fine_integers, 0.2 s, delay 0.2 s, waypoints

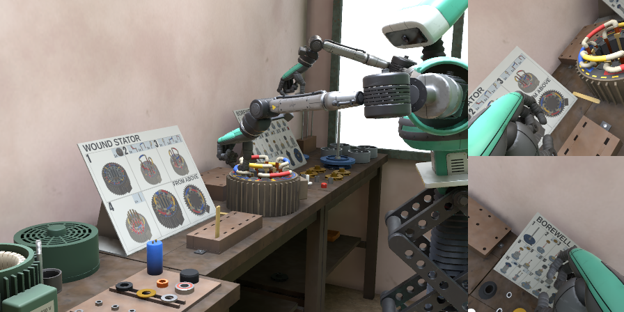R 501 -473 1064, -12 3 -99, 96 -26 -12, 12, tips 18 28 107, 17 67 107, 7 43 74, -10 40 65, -22 39 59. L 574 219 925, 11 -7 -99, -78 61 -13, 8, tips 17 -31 107, 18 -63 108, 6 -43 74, -10 -40 66, -21 -40 59. Base. Camera 260 1711 1250, 21 -96 -18, -98 -21 1
50074,-47316,106438,-24174,-18440,1167,1188,1757,2806,10664,1732,6674,10729,663,4315,7372,-957,4018,6549,-2153,3919,5918,57397,21939,92499,-13501,27559,-1638,765,1731,-3061,10670,1828,-6314,10831,591,-4338,7380,-991,-3983,6582,-2148,-3951,5918,0,0,0

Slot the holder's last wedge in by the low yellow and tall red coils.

50145,-47381,106417,-24259,-18441,1322,1294,1710,2771,10669,1720,6663,10730,664,4323,7363,-958,4020,6532,-2132,3921,5886,58990,33535,92499,-17384,25212,-1270,802,1730,-2989,10674,1827,-6304,10823,586,-4346,7399,-968,-4012,6510,-2109,-3933,5838,-1,-15,10
